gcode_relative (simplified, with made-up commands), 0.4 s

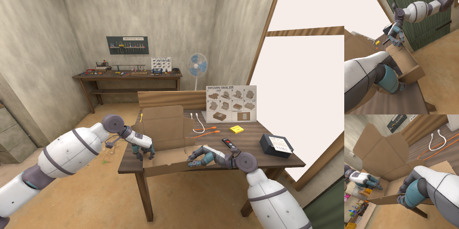R 638 -94 876, -22 90 -37, 97 18 -15, 0, tips 21 44 153, 29 61 153, 5 64 154. L 669 145 872, -1 0 -100, -16 99 0, 10, tips 22 -41 154, 22 -87 155, 9 -55 93. Base. Head 0 31. Camera 226 0 1412, 85 0 -52, 0 -100 0

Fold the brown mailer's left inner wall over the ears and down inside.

T2 G91 G1 X-0.2 Y1.1 Z4.5 A-1.0 B-0.5 C0.0 S0.0
T2 M100 (thumb) 0.2 -5.3 -1.8
T2 M100 (index) 0.6 4.4 -1.4
